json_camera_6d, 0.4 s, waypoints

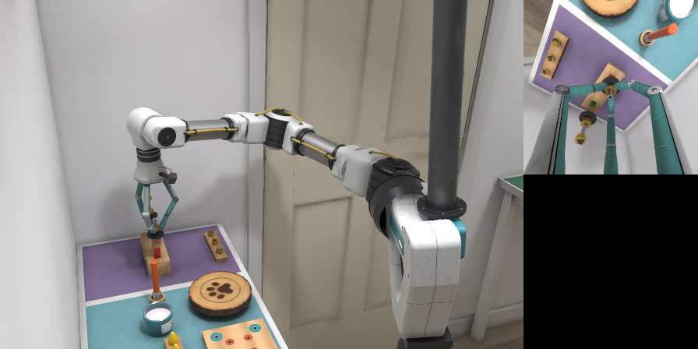R -288 141 1391, -1 90 43, -92 16 -36, 18, tips 0 -15 199, 12 7 199, -14 9 199. Base. Camera 1664, 2 -91 -42
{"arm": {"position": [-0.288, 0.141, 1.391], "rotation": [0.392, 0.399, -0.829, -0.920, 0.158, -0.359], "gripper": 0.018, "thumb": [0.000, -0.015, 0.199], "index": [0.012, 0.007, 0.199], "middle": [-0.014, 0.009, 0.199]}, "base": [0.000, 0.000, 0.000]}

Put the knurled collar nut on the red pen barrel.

{"arm": {"position": [-0.289, 0.142, 1.391], "rotation": [-0.578, 0.341, -0.741, -0.816, -0.249, 0.522], "gripper": 0.003, "thumb": [-0.001, 0.000, 0.194], "index": [-0.012, -0.002, 0.189], "middle": [0.012, -0.006, 0.188]}, "base": [0.000, 0.000, 0.000]}
